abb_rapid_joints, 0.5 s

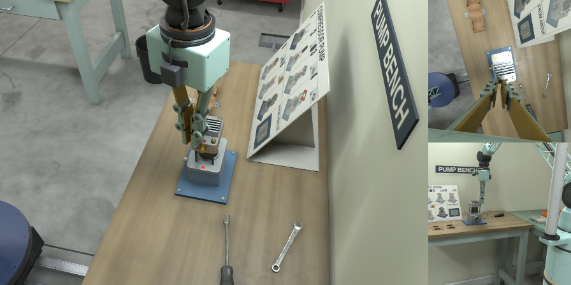R joints -8 45 89 0 46 119, 888 125 187, 1 0 -100, 94 -35 1, 9. Torso joints 164. Base. Camera 1027 -374 725, -12 67 -74, 98 20 2
MoveAbsJ [-8.4,45.3,88.5,-0.4,45.7,118.9], vmax, fine, tool0;
g_MoveTo 9.4;
Set_torso [164.4];
Set_base [0.0,0.0,0.0];

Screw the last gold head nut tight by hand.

MoveAbsJ [-8.3,45.4,88.3,0.1,46.1,113.2], vmax, fine, tool0;
g_MoveTo 24.3;
